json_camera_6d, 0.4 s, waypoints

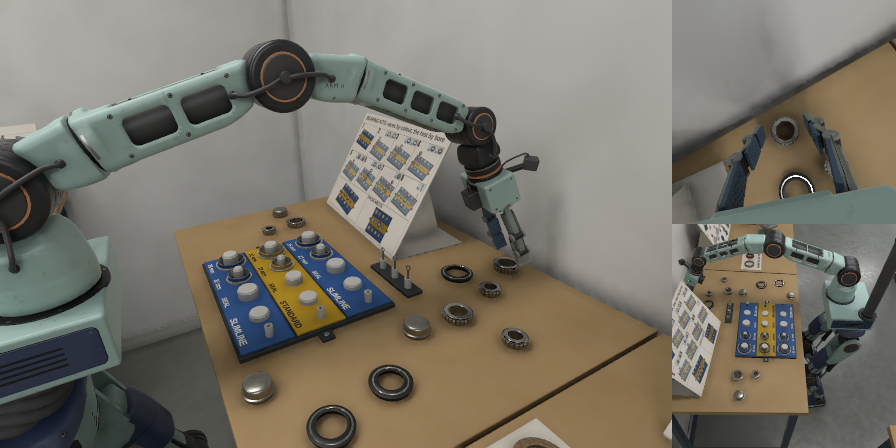R 358 49 819, 44 79 43, 20 38 -90, 68. Base. Camera 435, -6 -91 -40
{"arm": {"position": [0.358, 0.049, 0.819], "rotation": [0.877, -0.481, -0.011, 0.197, 0.380, -0.904], "gripper": 0.068}, "base": [0.000, 0.000, 0.000]}

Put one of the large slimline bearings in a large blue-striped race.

{"arm": {"position": [0.359, 0.065, 0.829], "rotation": [0.876, -0.482, -0.013, 0.196, 0.381, -0.903], "gripper": 0.068}, "base": [0.000, 0.000, 0.000]}
